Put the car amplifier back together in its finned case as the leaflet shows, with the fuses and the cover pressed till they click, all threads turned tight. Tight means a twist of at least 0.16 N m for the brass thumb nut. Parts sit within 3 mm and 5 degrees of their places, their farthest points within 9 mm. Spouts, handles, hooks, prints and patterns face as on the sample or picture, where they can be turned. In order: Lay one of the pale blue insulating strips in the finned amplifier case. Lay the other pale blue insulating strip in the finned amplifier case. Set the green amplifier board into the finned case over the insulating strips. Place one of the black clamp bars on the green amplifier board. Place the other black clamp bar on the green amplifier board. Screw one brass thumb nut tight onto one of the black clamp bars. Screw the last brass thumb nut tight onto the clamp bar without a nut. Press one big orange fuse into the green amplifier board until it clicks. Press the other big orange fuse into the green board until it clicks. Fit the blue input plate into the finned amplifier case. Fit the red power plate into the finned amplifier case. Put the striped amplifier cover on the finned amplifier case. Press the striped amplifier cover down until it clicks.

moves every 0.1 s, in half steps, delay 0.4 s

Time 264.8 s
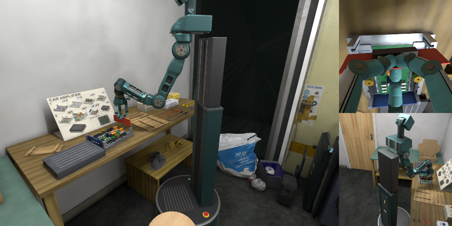C521 R415615535504599489546489412000t500493651i506503652m491505652e481582526

R500506500
R503504499
R504506498499500497500
R501506498499500494500
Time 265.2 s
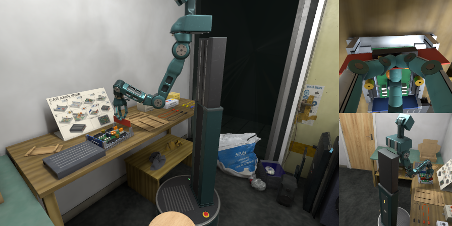C521 R415617535505600492546490412000t500493651i506503652m491505652e481582525

R497508501497500493500
R498510503496500495500
R499510502
R500506500
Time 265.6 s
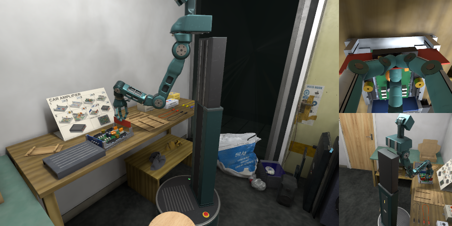C521 R415619535506599491545489412000t500493651i506503652m491505652e481582525

hold
hold
R500508500
R499516502
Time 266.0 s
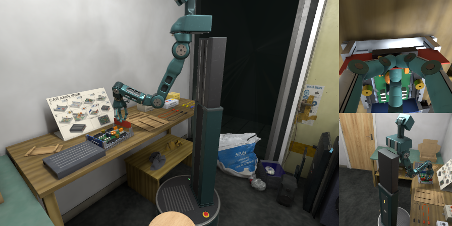C521 R415621535509599489545486412000t500493651i506503652m491505652e480582526

R499520502
R500522500
R500524500
R501524498
